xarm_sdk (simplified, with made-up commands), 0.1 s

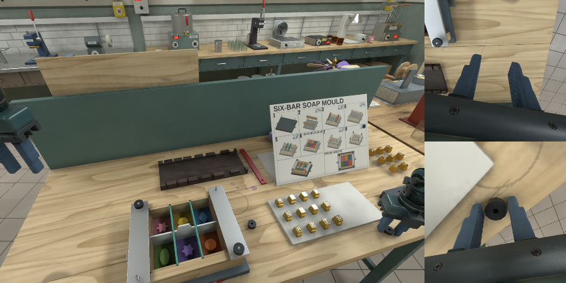R 463 -534 14, 0 0 -100, -30 -95 0, 32. L 419 371 315, 0 0 -100, 0 100 0, 36. Base. Head 0 36. Camera 117 0 594, 81 0 -59, 0 -100 0
right.set_servo_cartesian([463.1, -533.5, 14.3, 179.9, 0.2, -17.3])
right.set_gripper_position(244)
left.set_servo_cartesian([419.2, 370.7, 314.8, -179.7, -0.3, 179.9])
left.set_gripper_position(279)
base.move(0.0, 0.0, 0.0)
head.move(-0.1, 36.0)

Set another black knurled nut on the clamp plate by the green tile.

right.set_servo_cartesian([463.1, -533.5, 14.2, 179.9, 0.2, -17.3])
right.set_gripper_position(8)
base.move(0.1, -0.1, 0.0)
